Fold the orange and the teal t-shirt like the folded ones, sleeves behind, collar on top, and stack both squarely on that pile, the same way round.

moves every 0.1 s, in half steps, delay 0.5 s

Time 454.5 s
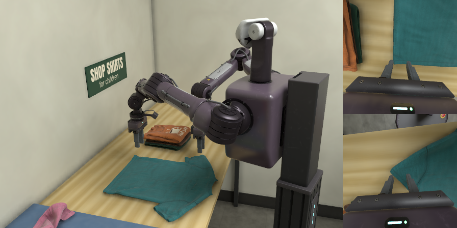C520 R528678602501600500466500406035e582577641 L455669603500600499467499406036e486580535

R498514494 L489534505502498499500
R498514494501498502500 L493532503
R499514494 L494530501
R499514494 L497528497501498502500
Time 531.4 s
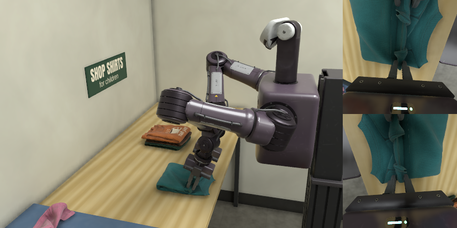C520 R523683563471595510410469531022e550577618 L512683530470595510590531470022e500576471

R508502499495500487500 L510504498495500487500
R510502498496500486503 L510504498496500484503
R511502495496500486500 L509502496496500484500e501502497
R511502495496500486500 L511502495495500487500
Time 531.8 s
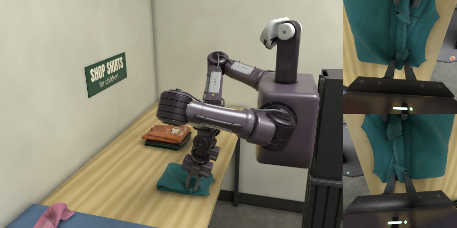C520 R524683563480598507407479531025e551578620 L512683530479597507592522469025e500577468

R514502496495500487500 L513502495495500489500
R514502496495500489500 L513500495495500489500
R516500496498500490500e498496496 L516500496496500491500
R517500495499500492500 L517500495499500492500
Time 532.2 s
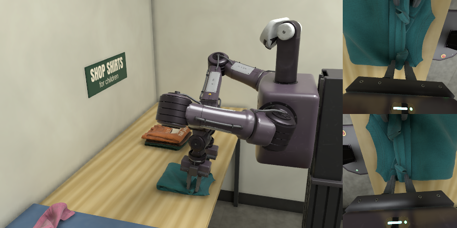C520 R525684563490599503406490532025e551579621 L514684529490599503594510468025e500578467

R518500492497500493500 L518500492499500492500
R518500492497500493500 L518500492497500493500
R519500494 L519500494
R521500493 L519500494
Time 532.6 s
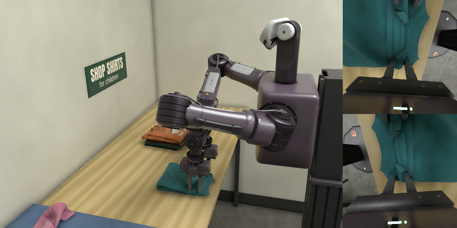C520 R528685562500600500405500532028e552579621 L517685528499600500595501468028e500579467

R521500493 L521500493
R521500493 L522500491
R521500493 L522500491
R521500493 L521500493
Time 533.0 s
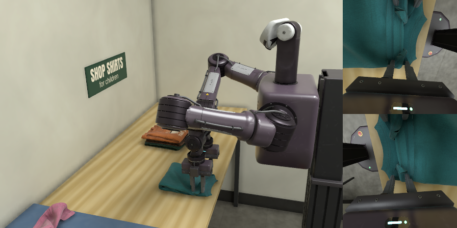C520 R531685561505600498405505532028e552580622 L520685527505600498595495468028e500580467

R521500493 L521500493
R519500494 L519500494e500496504
R517500495 L517500495
R513500495 L512500497
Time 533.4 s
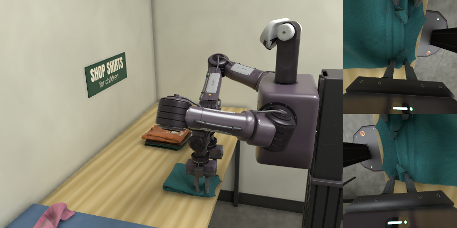C520 R536685559505600498405505532028e552580622 L525685525505600498595495468028e499580466

L507500497
hold
hold
hold
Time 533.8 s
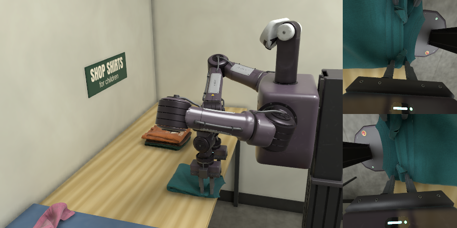C520 R540685558505600498405505532028e551581622 L529685524505600498595495468028e499580467

hold
R503498501
R503500501 L500500500
hold
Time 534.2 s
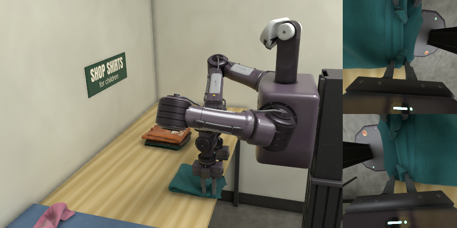C520 R541685557505600498405505532028e551581621 L530685524505600498595495468028e499580467

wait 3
R504494500 L504494498
R504488500 L504488498
R504482498 L504484498501500502500
R504480498501500502500 L506480498
R504478498 L504478498
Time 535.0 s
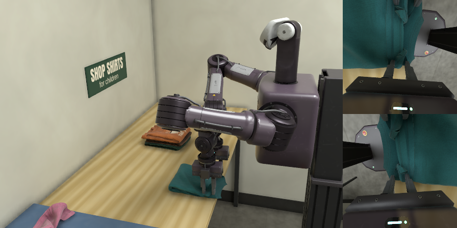C520 R541685558505600498405505532028e551581622 L529685524505600498595495468028e499580467

R504476498501500502500 L502476499
R502476499 L503476501501500502500
R500478500501500502497 L500478500501500502497
R492478501501500502500 L493476503502500504500
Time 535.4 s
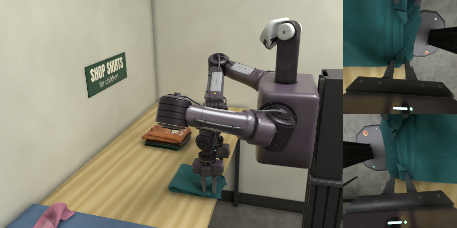C520 R541682558505600498405505532028e552579622 L530682524504600498595496468028e500578466

R484478503502500504500 L488476507
R479480507e508480499 L482480508501500502500
R475486508502500504496e506486499 L474484511502500504496
R471492508e502494499 L472490512
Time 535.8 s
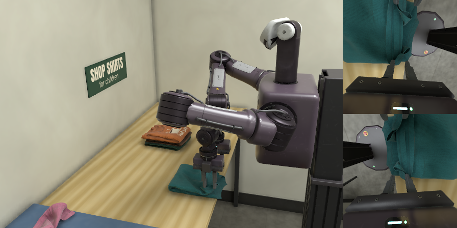C520 R542677558503600499405503532028e554576623 L530677524503600499595497468028e501575465

R471496508501500502495 L474496511501500502495
R470500511 L471500513
R470504511500500500496 L469504513500500500496e500496504
R470506511 L471506513
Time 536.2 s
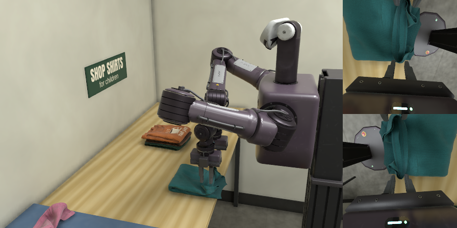C520 R537673559501600500405501532021e555573623 L525673526501600500595499468021e502573463

R472508510 L472508510
R477508508 L475508508
R482506503 L483506507
R490504502 L493504503
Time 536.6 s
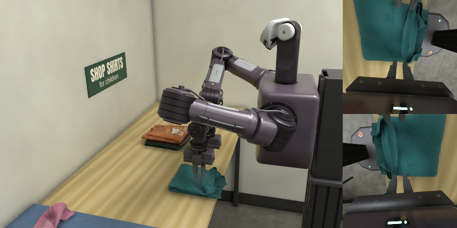C520 R530673561501600500405500532012e555573623 L519673528500600500595500468012e502572464

R498500501501500502503 L498500501501500502503
L502498499
hold
R502498499500500500495
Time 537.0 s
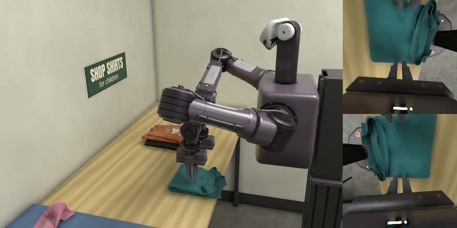C520 R524675563501600500405501532012e554574622 L513675531500600500595500468012e501573465

L502500499500500500495
R502500499
L502498499
hold
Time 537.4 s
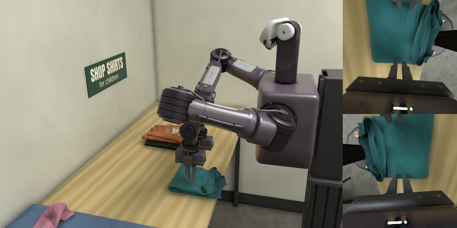C520 R523675563500600500405500532015e554574622 L513675531500600500595500468015e501573465

hold
R502500495496500500500 L504500505503498497500
R502500488490500498503 L508502509506498493503
R499504483485500496500 L510506513508500488500
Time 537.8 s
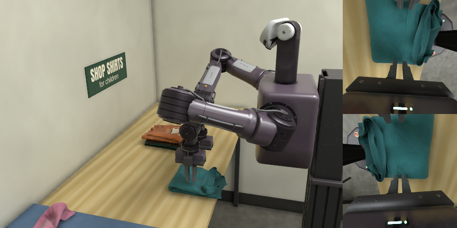C520 R523675563500600500405500532009e554574622 L513675531500600500595500468009e501573465

R498508481482502494505 L510508513511500485505
R500510485481502495500 L509510511511498485500
R502510488481502497500 L508510509511498485500
R501512493486500497500 L507512506509500490500
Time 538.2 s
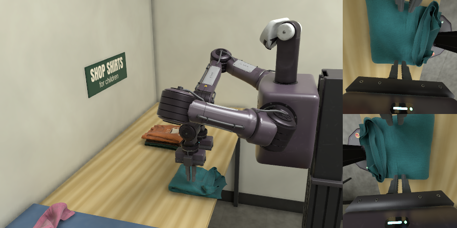C520 R523675562501600497405502532009e554575623 L513675532502600502595498469009e501574464

R501516497492500497500 L503516501505500496500
R502518499 L502518499
R502518499 L502520499502500499500
R504516498 L502516499
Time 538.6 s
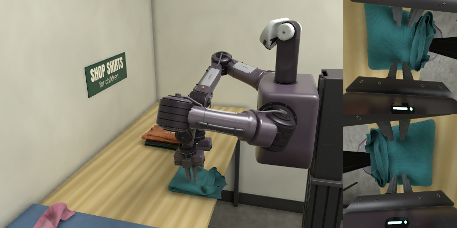C520 R523677559505598483406510532014e557580628 L515678535514598510594490469014e500579460

R502512499 L502512499
R502506499 L502506499
R503502501
hold
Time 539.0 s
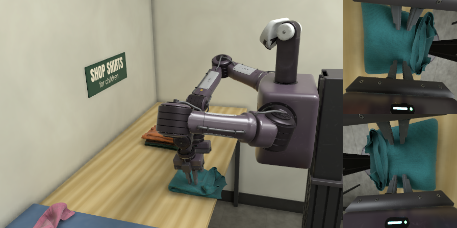C520 R523681558506598479406513532014e557583629 L515682535516598513594488468014e500582459

hold
hold
R502502499 L502500499
R501506497501500502500 L502504499
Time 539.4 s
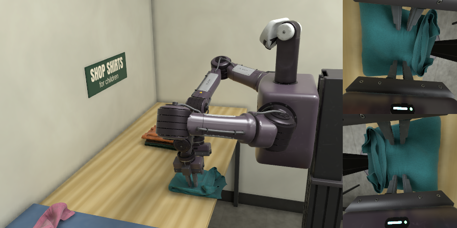C520 R523683558506598479406513532014e556584628 L515684535517598513594488468014e499583459

R501508497
R502506499 L502502499
R502504499
R501504497 L502500499
hold
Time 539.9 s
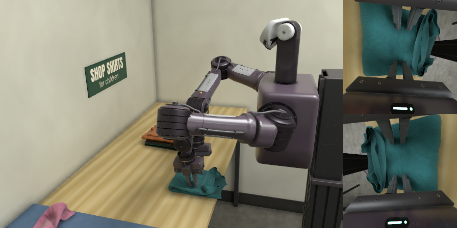C520 R523684558506598480406512532014e556585628 L515684535517598513594488468014e499584459

R502502499 L502500499
R502502499 L502502499
R502502499500500500504 L502500499500500500504
R504500498501500502500 L504500498
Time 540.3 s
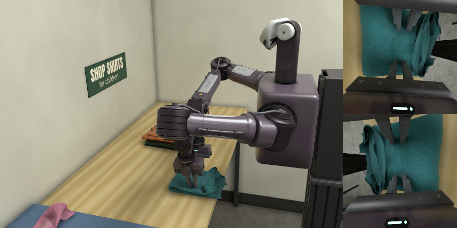C520 R523686558505598480406512532014e556585628 L515684535516598513594488468014e499584459

R506500498502500504511 L506500498501500502511
R507500497502500504500 L507500497502500504500
R509502496500500504512 L508500499501500506508
R509500496500500504500 L508500499501500506500
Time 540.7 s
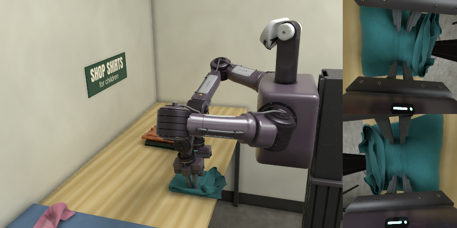C520 R523686558505598480406512532014e556586628 L515685535517598513594488468014e499584459

R510500498502500504508 L510500498502500504507
R509502496502500504500 L509500496
R507502497502500504507 L509500496501500502508
R511502495 L509500496502500504500
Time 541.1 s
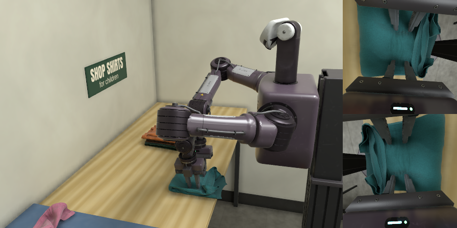C520 R524686557503598480406509532032e556586629 L516685534514598513594491468033e499584459

R510500498501500502508 L510502498502500504507
R512502497 L512502497
R509502496501500502507 L512502497500500500508
R511502495 L509502496
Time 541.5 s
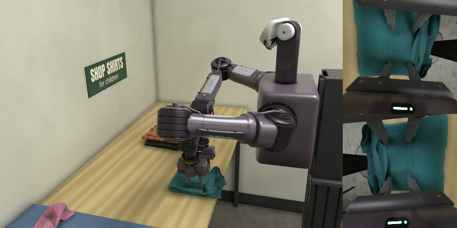C520 R526686557500598481405506532047e557586629 L518685534512598514595493468048e499584458

R510500498500500500508 L509502496501500502507
R510502498 L510502498
R509502496500500500508 L510502498501500502507
R511502495 L510502498
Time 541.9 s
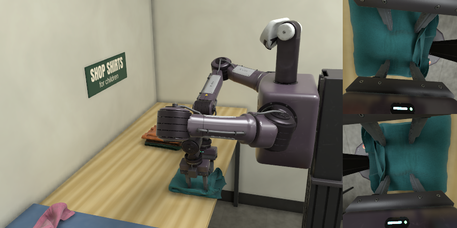C520 R528686556498598482405504532062e557586629 L520686533510598515595495468063e499585458

R510500498500500500508 L509500496500500500508
R512502497 L509500496
R509502496500500500507 L509500496500500500507
R511502495 L510502498
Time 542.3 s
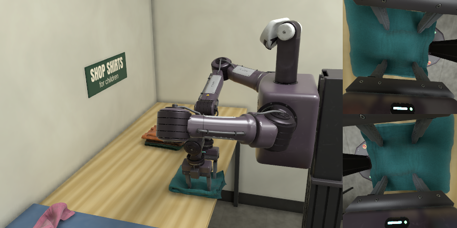C520 R529686556498598482405503532077e557586629 L522686533509598515595496468077e499585458

R510502498502500499508 L510502498500500500508
R512502497 L512500497
R511502495500500500507 L509500496500500500507
R511502495 L509502496
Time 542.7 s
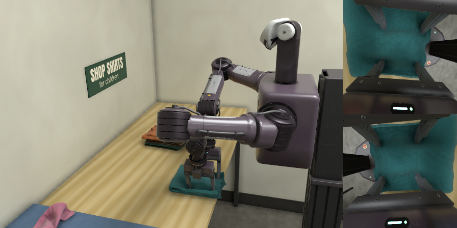C520 R531686555497598482405503532092e557586630 L523686532509598515595496468092e499585458

R509502496500500500503 L507502497500500500503
R509502496 L507500497
L507500497
hold
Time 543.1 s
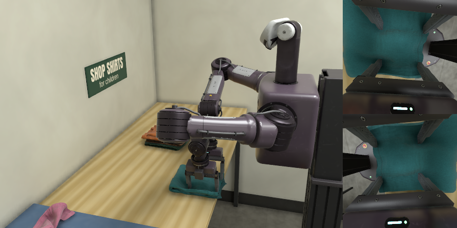C520 R533686554496598483405502532106e557586629 L525686532508598516595497468107e499585458

R506502499
hold
hold
hold
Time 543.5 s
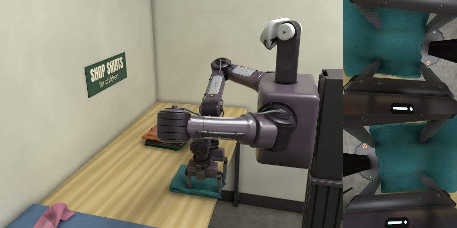C520 R534686554496598483405501532110e557586629 L526686531508598516595497468110e499586458

L503502501
hold
hold
hold
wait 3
